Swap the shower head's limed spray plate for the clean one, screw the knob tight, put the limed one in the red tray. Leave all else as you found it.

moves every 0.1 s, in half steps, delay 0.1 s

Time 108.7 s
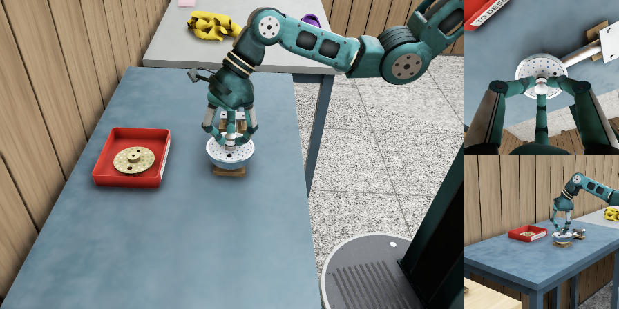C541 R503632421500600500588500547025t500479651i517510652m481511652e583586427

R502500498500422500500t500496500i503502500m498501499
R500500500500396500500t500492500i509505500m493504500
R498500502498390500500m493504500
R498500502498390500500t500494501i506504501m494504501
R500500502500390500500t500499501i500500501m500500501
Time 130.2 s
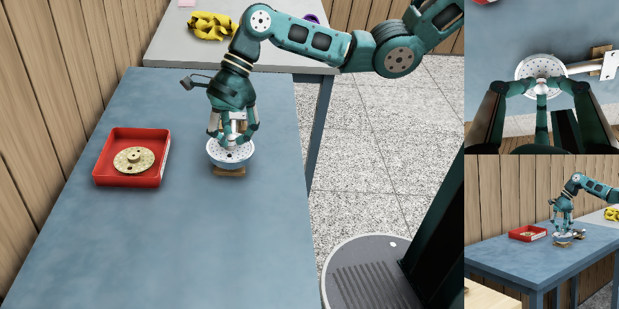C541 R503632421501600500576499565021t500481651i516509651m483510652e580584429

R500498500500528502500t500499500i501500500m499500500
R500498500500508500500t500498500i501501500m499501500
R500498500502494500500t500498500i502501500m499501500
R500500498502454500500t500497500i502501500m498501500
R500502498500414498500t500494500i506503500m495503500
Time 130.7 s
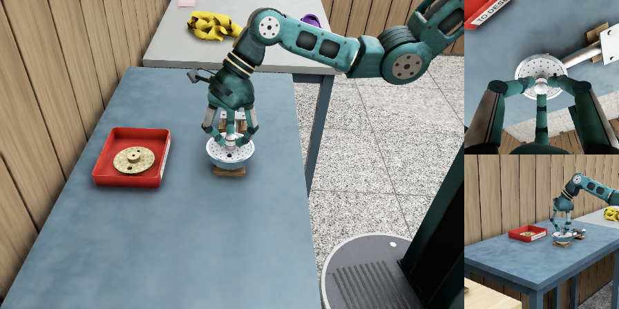C541 R503632421500600500585500553026t500478652i518510652m481511652e583586427

R500500500498394498500t500492500i508505500m493504500
R500500502498390500500m493504500
R498500502498390502500t500496501
R498500500500390500500t500502501i498499501m503498500
R500498500500394500500t500508501i492495501m509495500
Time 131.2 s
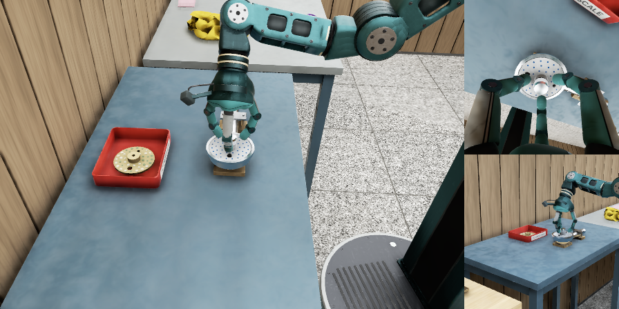C541 R503632421500600500492500600043t500470652i526515652m474515652e567573432

R500498498500402500500t500512500i490494500m510494500
R500500498498432500500t500512500i490494500m510494500
R500500498498470500500t500504498i495497497m505497498
Rt500506497i491495496m509495496
R500500500500502500500t500510494i487493492m514492492
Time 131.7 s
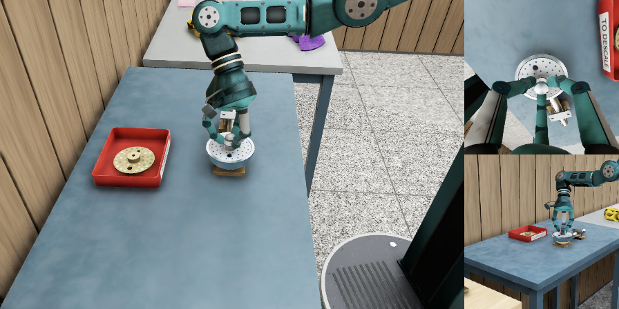C541 R503632421500600499444500583023t500480653i517510652m482510653e557560431

R500500500502532500500t500507497i491495496m509495495
R500498500502570500500
R500498500500594500500i493496497m508495496
R500498502500602500500
R500498500500606500500i492495496m509494495
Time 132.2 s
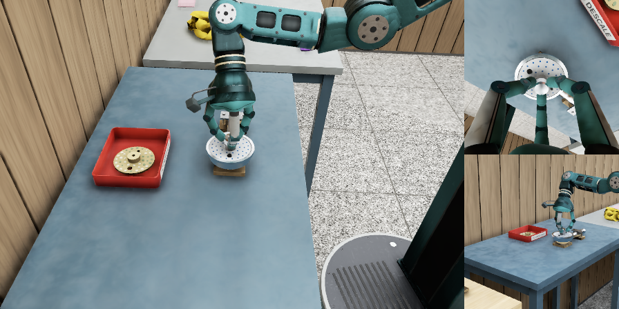C541 R503633421501600501495500600021t500481652i516509652m483510652e566571431

R500498500500610502500t500508497i490494495m511494495
R502498500500610502500t500509496i489494494m512493494
R500498500500608500500i489493494m513492493
R500498500500586500500t500505498i494497497m506496497
R500498498500546502500t500499500i500500501m499500500
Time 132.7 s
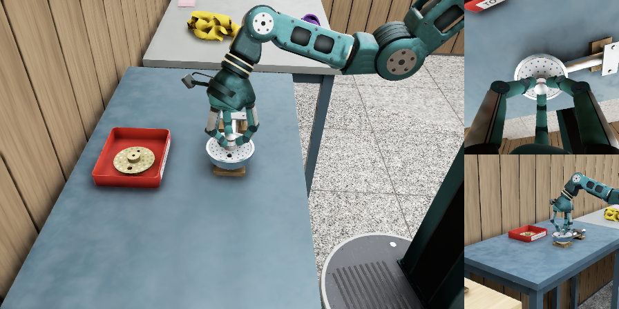C541 R503633421501600500581499559021t500481652i516509652m483510652e581585428

R500498500500516502500i501501500
R500498500500504500500t500498500i501501500m499501500
Rt500498500i502501500m499501500
Rt500497500i502501500m498501500
Rt500492500i508505500m492504500
Rt500492500i508505500
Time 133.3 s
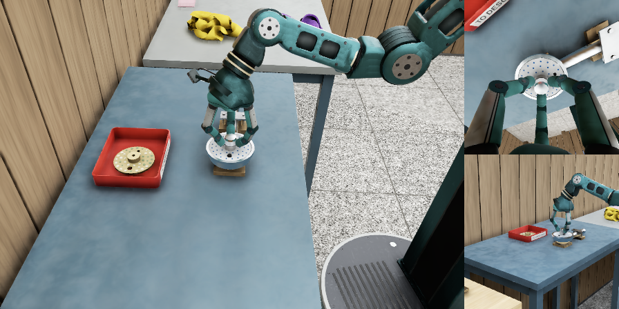C541 R503632421500600500588500547028t500477652i519511652m480512652e583586427

Rt500493500
Ri504502500
R500500500500480500500
R500500500500436500500
R500500500500404500500
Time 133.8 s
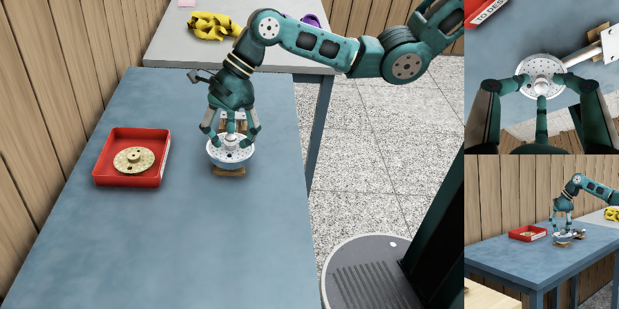C541 R503632421500600500582500558045t500469652i527515652m473515653e581585428

R498500502500392500500
R498500502500390500500
R498498502498390500500
R498498500498392500500t500504500i496498500m504497500
R498498500500396500500t500510500i491495500m509495500
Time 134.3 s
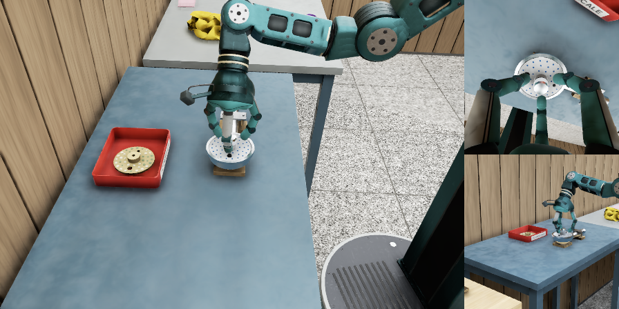C541 R503632421500600500504500600045t500469652i527515652m473516653e569575431

R500500498500412500500t500511500i490494500m511494500
R502500498498448500500t500511500i490494500m511494500
R502500498500480500500t500502500i497498499m504498499
Rt500505498i493496497m507496496
R500500500500512500500t500508496i489494494m511493493
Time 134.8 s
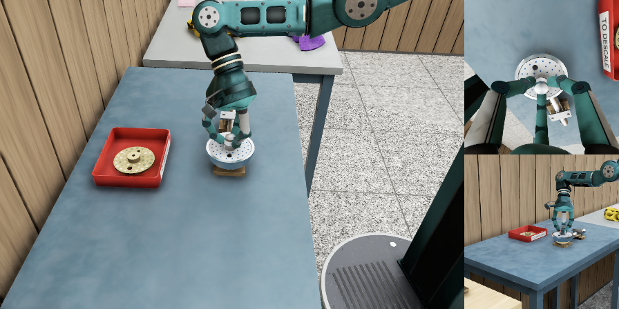C541 R503632421500600500444500583023t500480653i517510653m483510653e557560431

R500500500500548500500t500507497i491495496m509495495
R500500500500580500500
R500498500500598500500i493496496
R500498500500606500500
R500500500500608500500i492495495m509494495
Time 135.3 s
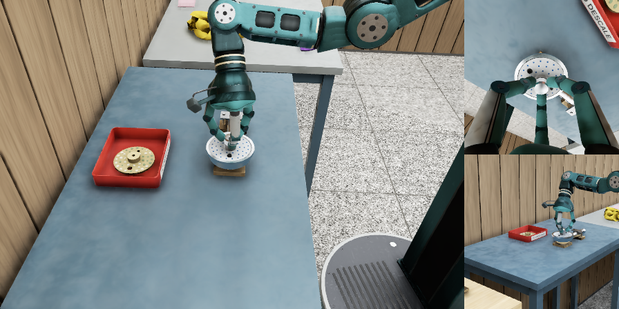C541 R503632421501600500492500600021t500480652i516509652m484509652e567572432

R500498500500608502500t500508496i490494495m511494494
R500498500500608502500t500509496i489494495m512493494
R500498500500604500500t500507497i492495496m510494495
R500498500500572500500t500503499i497498498m504498498
R498498500500532502500t500499500i501500500m499500500
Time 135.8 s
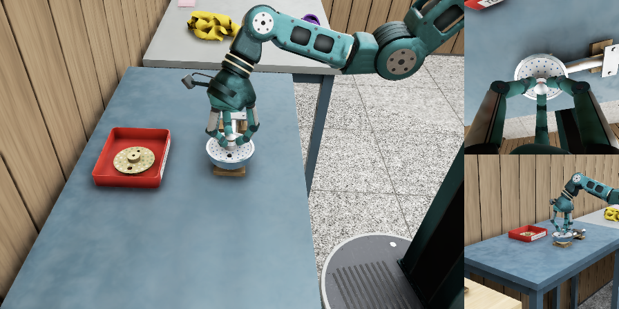C541 R503633421501600500580499560021t500481652i516509651m484509652e582585428

R498498500500510502500t500498500m499501500
R500498500500498500500t500498500i501501500m499501500
R500500498502458498500t500497500i502501500m499501500
R500502498502416498500t500495500i505503500m496502500
R500500500500394500500t500491500i509505500m492505500
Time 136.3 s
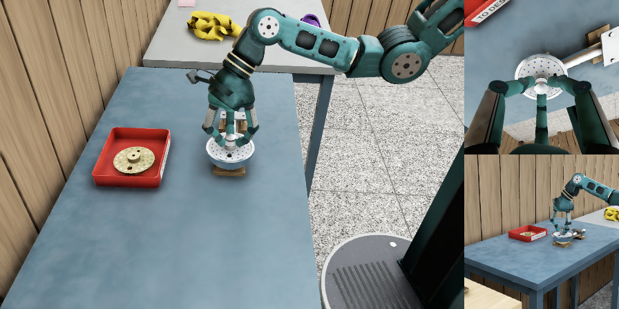C541 R503632421500600500582500558026t500478652i518510652m481511652e582586428

R500500502498390500500
R500500502498390500500
R500500500498390500500t500502500i499499500m502499500
R498498500498394500500t500509500i492496500m509495500
R498498500500400500500t500511500i491495500m510494500
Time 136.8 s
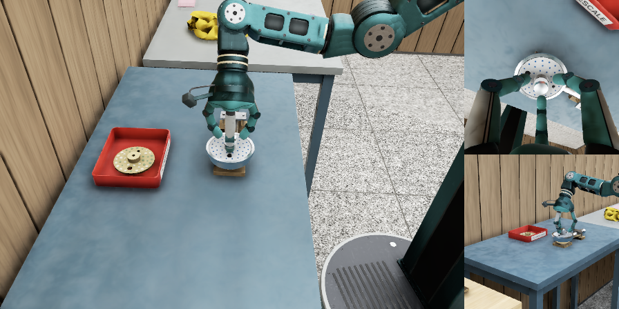C541 R503633421500600500484500599042t500471652i525515652m475515652e564569432

R500500498500428500500t500511500i491495500m510494500
R502500498500466500500t500501500i499499500m502499499
Rt500502498i496498498m505497497
Rt500505497i493496496m508495495
R500500500500528500500t500506497
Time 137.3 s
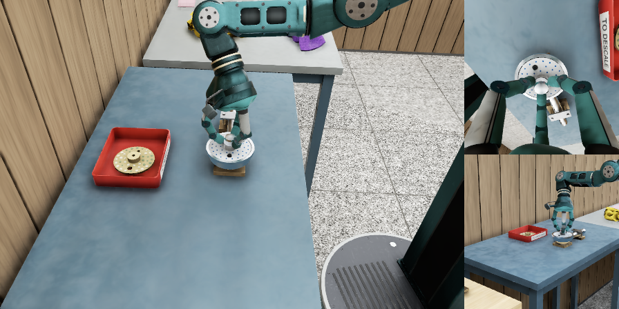C541 R503632421500600500444500583024t500479652i518510652m483510652e557560431

R498500500500566500500t500506498i493496497
R500498500500592500500t500506498
R500498500500604500500m508495496
R500498500500608500500t500507497
R500498500500608500500t500508497i492495497m510494496
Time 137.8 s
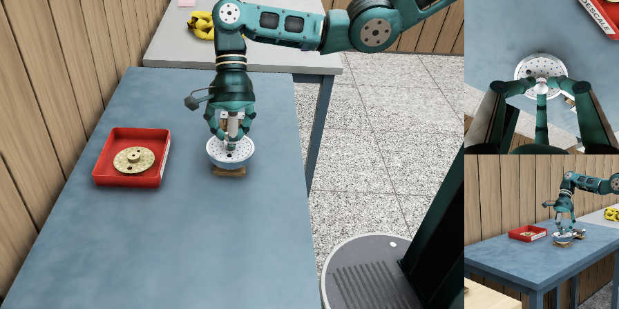C541 R503633421500600500503500600022t500480652i516509651m484509651e569574431

R500498500500608500500t500509496i491494495m511493494
R500498500500608502500i490494495
R498498500500590502500t500505498i495497497m506496497
R498498498500552502500t500501500i499500500m501500500
R498498500500520500500t500499500i501501500m499501500
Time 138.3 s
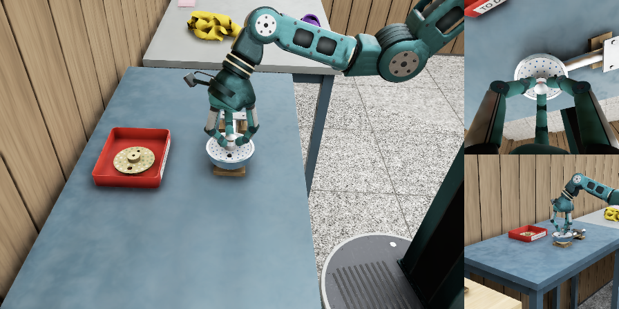C541 R503633421501600500584500555021t500480652i516509651m484509652e583586428

Rt500498500i501501500m499501500
Rt500498500i502501500m498501500
Rt500497500i502501500m499501499
Rt500492500i507504500m493504499
Rt500492501i508504501m491505500
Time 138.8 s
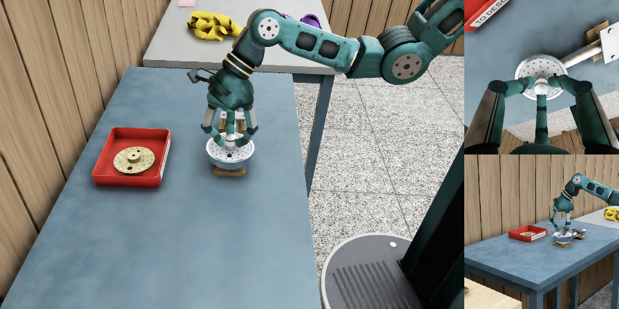C541 R503632421500600500588500547027t500478652i519511651m480511652e583586427

Ri507504501m493504501
Rt500497500
R502500500500480500500
R502500500500442500500t500499500
R500500500500412500500
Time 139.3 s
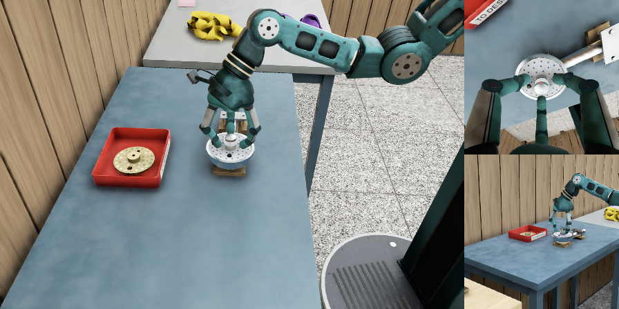C541 R503632421501600500582500557045t500469652i526515652m473516653e581585428

R498500502500402500500
R498500502500400500500
R498498502500398500500
R498498500498398500500t500505500i496498500m505497500
R498498498498400500500t500511500i491495500m510494500
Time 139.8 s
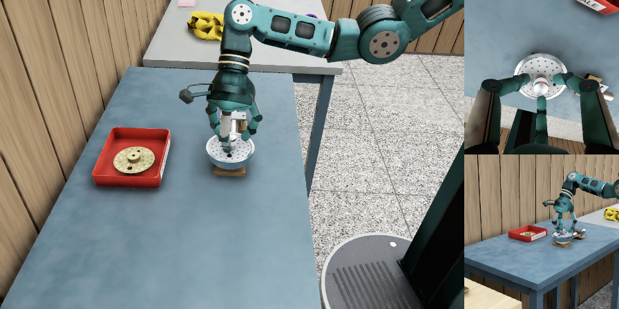C541 R503633421500600501513499599045t500469653i526515652m473516653e571576431

R500500498498420500500t500513500i490494500m511494500
R500500498500456500500t500511500i490494500m510494500
R500500500500484500500t500505498i494496498m507496497
Rt500511494i486492492m515491491
R500500502500520500500t500518489i478487485m524486484
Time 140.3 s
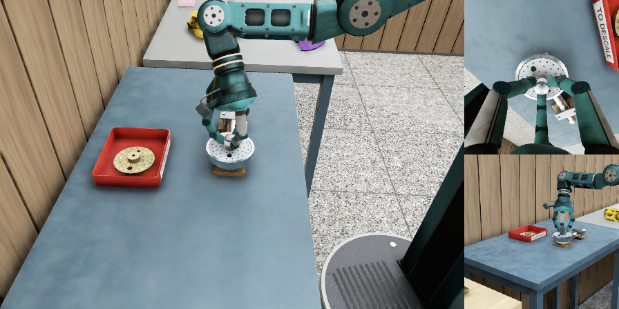C541 R503632420500600500456500590023t500481653i517510653m482510654e560564431

R500498502502560500500t500514492i483490489m518489489
R500498500502588500500t500514493i484491491
R500496500500598502500t500515493i483490490m518489489
R500496500500600502500
R500498500500600502500t500517492i481489488m521488487
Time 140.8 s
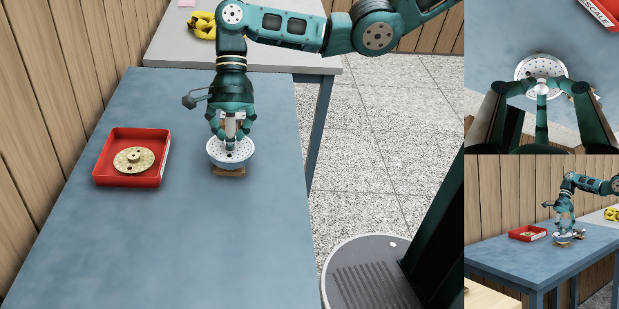C541 R503633421501600501511499599020t500482652i516509651m484509652e570576431

R500498500500598502500t500519490i479487486m523486485
R500496500500600500500t500514493i484491491m517489490
R500496500500582500500t500508497i491495496m510494495
R500496500500548502500t500501500i499499500m501499500
R500496500500518502500t500499500i501500500m499500500
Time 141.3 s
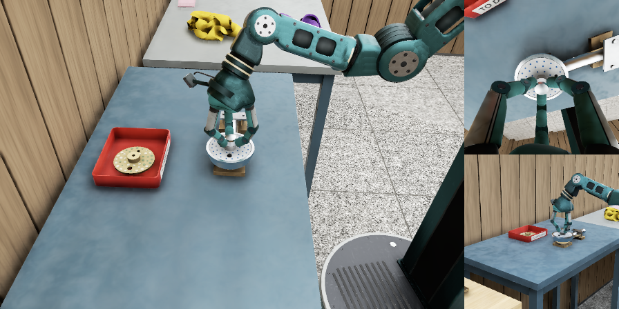C541 R503633421501600500584499554020t500482652i516509652m484509652e582586427

Rt500499499
Rt500498499i501501499m499500499
Rt500498499i502501499m499501499
R500500500500482498500t500491500i508504499m493504499
R502502500500446498500t500490501i509505501m491505500
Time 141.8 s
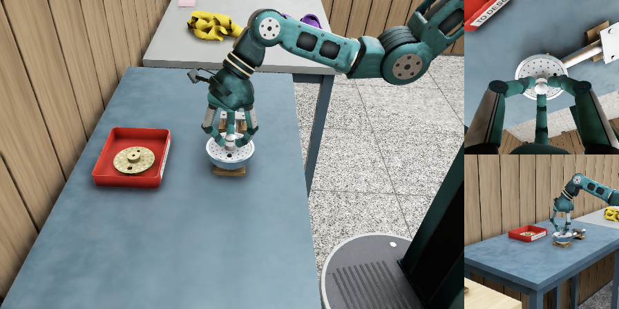C541 R503632421500600500587500549027t500478651i518511651m481511652e583586427

R502502500500416500500t500492501m493504500
R500500502500404500500
R498500500500404500500
R498500500498404500500
R500500500498404500500t500505500i496497500m503498500
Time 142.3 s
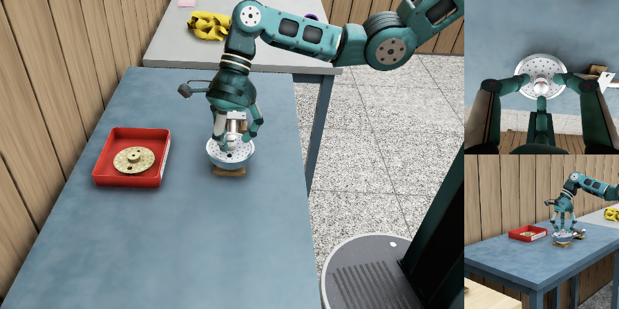C541 R503633421500600501526499597045t500469652i527515652m473516652e571577431

R498498500500406500500t500510500i491495500m508495501
R500498500500422500500t500512500i489494500m509495501
R500498498498458500500t500511500i490494500m510494500
R500500500500486500500t500503499i496498498m504498498
Rt500508496i489494494m510494494
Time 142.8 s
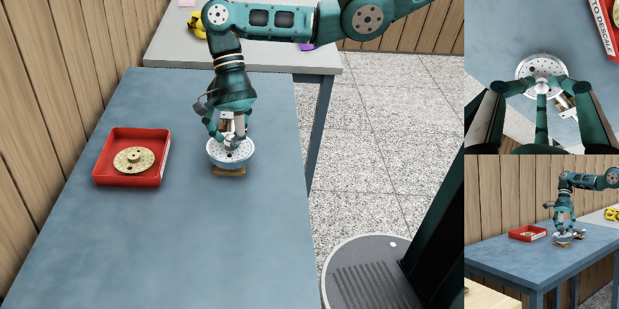C541 R503632420500600500464501593025t500480653i518510653m481511653e562566431

R500500502500500500500t500515491i480489487m519489488
Rt500520489i475485483m524486485
R500498500500520500500m522487486
R498496502502556500500i476486484
R500496502500584502500
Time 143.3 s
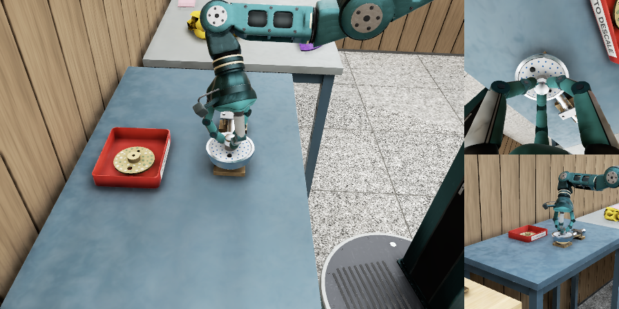C541 R503633421501600500473500596019t500482651i516509651m484509651e565570431

R500496502500596502500
R500496502500598500500m521488487
R500496502500598500500
R500496502502598500500
R502496500502598500500
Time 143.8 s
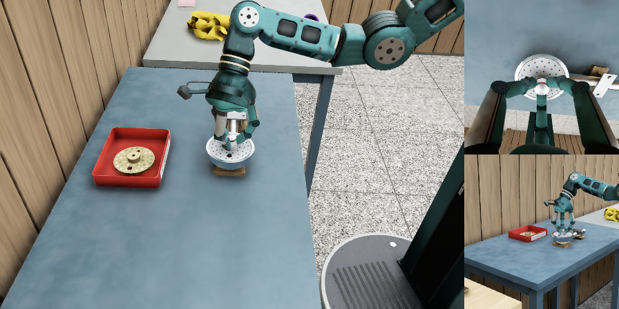C541 R503633421501600500557500582019t500482651i515508651m483510651e579583429

R502496498500580502500i479487486m523486486
R503496496500544502500
hold
hold
R498496498500530500500
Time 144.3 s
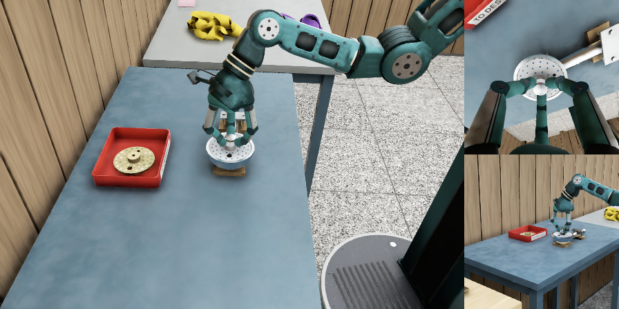C541 R503633421500600500587500549019t500481651i514508651m484509651e583586427

R499496496500554500500
R498496498502542502500
R498496498i479487486m522486486
Ri477486485m521486486
R500496500500502500500i477485484m521486486
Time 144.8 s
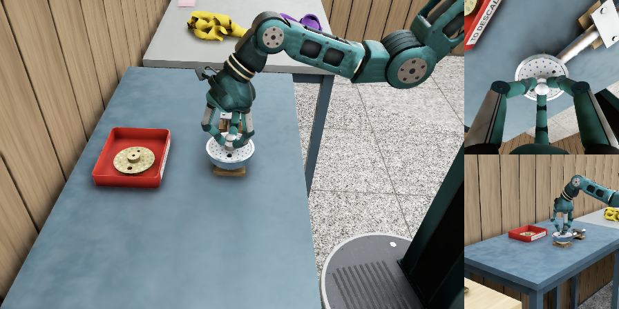C541 R503633420500600500597500525019t500483651i516509651m484509651e585588425

Ri476485484m521486486
Ri476485484m521486486
Ri477485484m521487486
Ri477485484m521487486
R502494502i477485484m521487486
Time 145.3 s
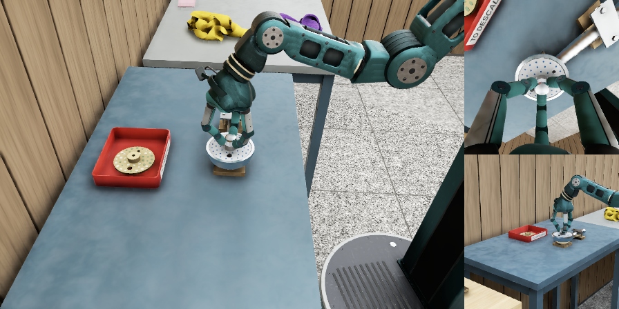C541 R503633420500600500597500525019t500483651i516509651m484509651e585587425

R502492502500502500500i476485484m521487486
Ri477485484m521487486
Ri477485484m521487486
Ri477485484m521487486
Ri477485484m521487486
R502492502t500510495i486491492m512492493
R502490502t500501500i499499500m501499500
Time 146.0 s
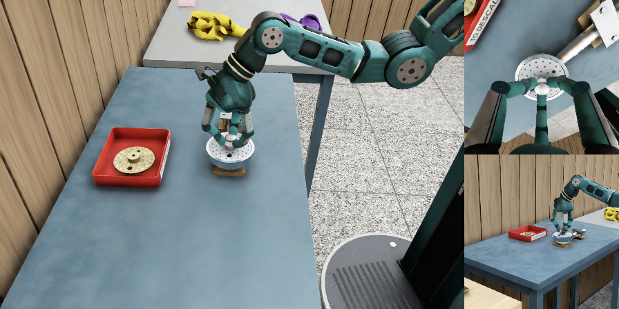C541 R503633420500600500597500524019t500483651i516509651m484509651e585587425

Rt500499500i501500500m499500500
Rt500499500i501501500m499500500
Rt500498499i501501499m500500499
Rt500498499i502501499m499500499
R500494500t500491500i507504500m493504499
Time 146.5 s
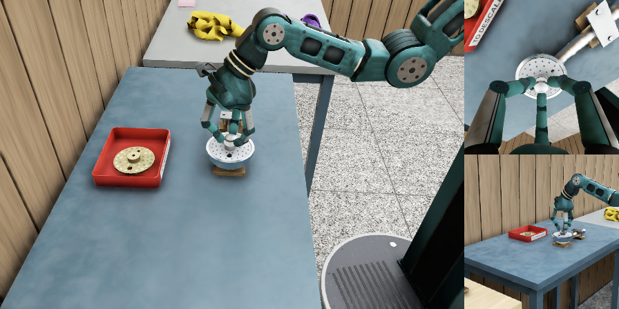C541 R503631421500600500597500524025t500480651i518510652m481511652e585587425

R500480500t500487501i511506501m488507500
R504458499499496504500i510506501m490506501
R514434499500486512500m494503501
R524424500502476523500
R530428501502470531500
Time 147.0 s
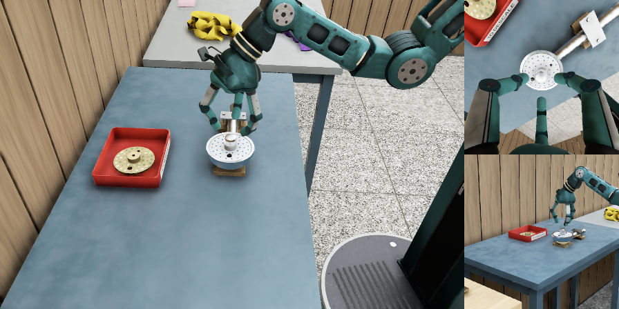C541 R504620421493600500595507531050t500467652i529517652m471517652e586588426

R532436502506466536500t500499500
R534440502508464536500
R530448501508466532500
R522460502508474524500
R512474500505484515500
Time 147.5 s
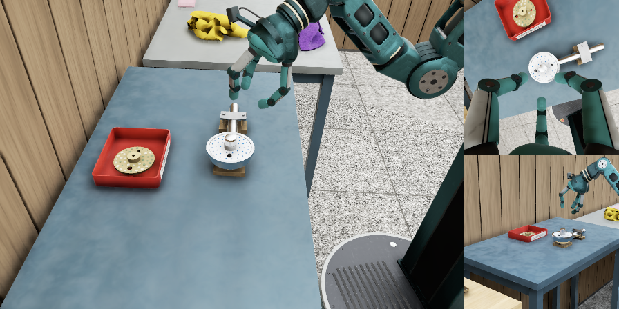C541 R512602421460592499573532560052t500466652i529517652m471517652e600595428

R504490499
hold
hold
R500500500
hold
hold
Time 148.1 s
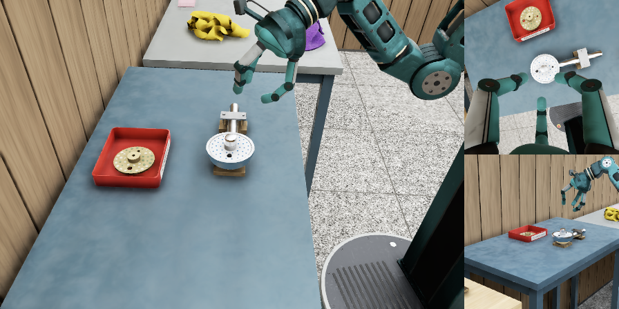C541 R513601421458591499571534562052t500466652i529517652m471517652e601595428

hold
hold
R500502500
R498504500
hold
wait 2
